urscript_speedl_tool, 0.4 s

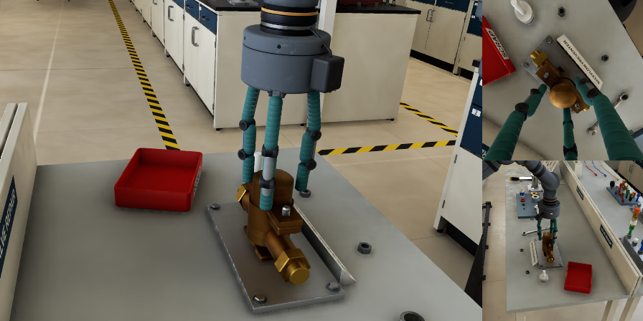R 57 292 562, 0 100 1, 96 0 29, 68. Camera 396, 2 42 91, 100 -6 0

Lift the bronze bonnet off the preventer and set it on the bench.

speedl(in_tool([0.000, 0.000, 0.000, 0.00, 0.00, 0.00]), a=5)
rq_move(160)
